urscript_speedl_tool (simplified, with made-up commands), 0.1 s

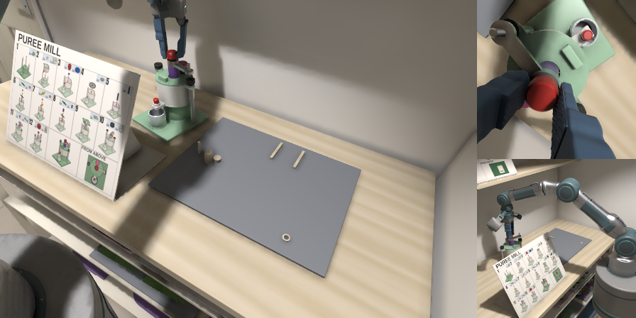R -183 333 793, 0 100 1, -100 0 4, 28. Base. Camera 546, 4 68 73, 100 -6 0

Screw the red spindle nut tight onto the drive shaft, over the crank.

speedl(in_tool([-0.010, 0.000, 0.000, -0.01, -0.01, 0.74]), a=5)
rq_move(205)
set_base([0.000, 0.000, 0.00])
